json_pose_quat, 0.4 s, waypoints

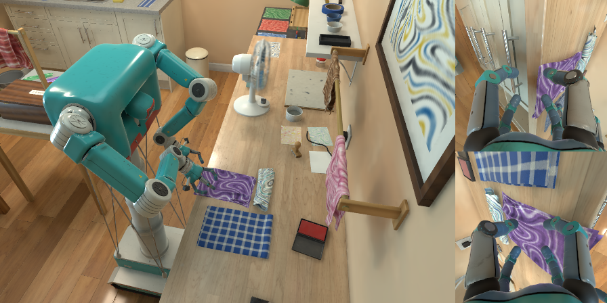R 392 -52 969, 69 9 -72, -56 70 -45, 55, tips 0 -35 123, 34 0 123, 0 33 123, -34 0 123. L 292 74 926, 71 -7 -70, 53 71 46, 54, tips 0 34 123, 34 0 123, 0 -34 123, -34 0 124. Base. Camera 669 -909 2011, -16 71 -69, 98 22 -1
{"right": {"position": [0.392, -0.052, 0.969], "rotation": [0.358, -0.374, 0.849, -0.106], "gripper": 0.055, "thumb": [0.000, -0.035, 0.123], "index": [0.034, 0.000, 0.123], "middle": [0.000, 0.033, 0.123], "ring": [-0.034, 0.000, 0.123]}, "left": {"position": [0.292, 0.074, 0.926], "rotation": [0.369, 0.361, 0.849, 0.115], "gripper": 0.054, "thumb": [0.000, 0.034, 0.123], "index": [0.034, 0.000, 0.123], "middle": [0.000, -0.034, 0.123], "ring": [-0.034, 0.000, 0.124]}, "base": [0.000, 0.000, 0.000]}

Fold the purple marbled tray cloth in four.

{"right": {"position": [0.329, -0.056, 0.952], "rotation": [0.372, -0.374, 0.844, -0.100], "gripper": 0.054, "thumb": [0.000, -0.034, 0.123], "index": [0.035, 0.000, 0.123], "middle": [0.000, 0.034, 0.123], "ring": [-0.035, 0.000, 0.123]}, "left": {"thumb": [0.000, 0.033, 0.123], "ring": [-0.033, 0.000, 0.124]}}
